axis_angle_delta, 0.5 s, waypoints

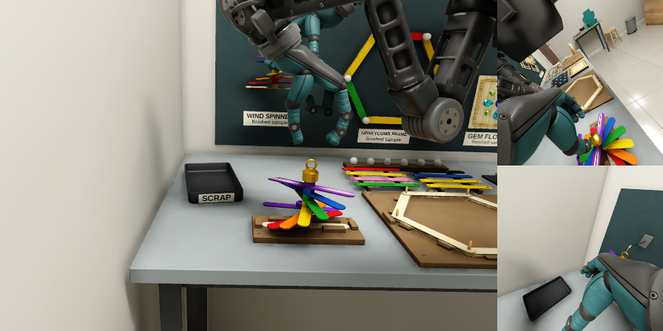R 466 -158 268, 29 26 -92, 67 -74 0, 96, tips 15 -12 123, 21 106 124, 4 106 125, -13 107 122. L 449 75 170, -1 0 -100, 99 12 -1, 41, tips 15 -19 124, 24 -75 125, 6 -75 125, -10 -40 66. Camera 571 639 300, -3 -95 -31, -100 2 3

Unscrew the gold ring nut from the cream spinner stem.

right position: 0.0 0.0 0.0
left position: 0.4 -0.1 -6.1; rotation: -0.02 -0.01 -1.00 29.3; gripper: 4.1; thumb: 0.0 0.1 0.0; index: 0.0 0.1 0.0; middle: 0.0 0.1 0.0; ring: 0.0 0.0 -0.1
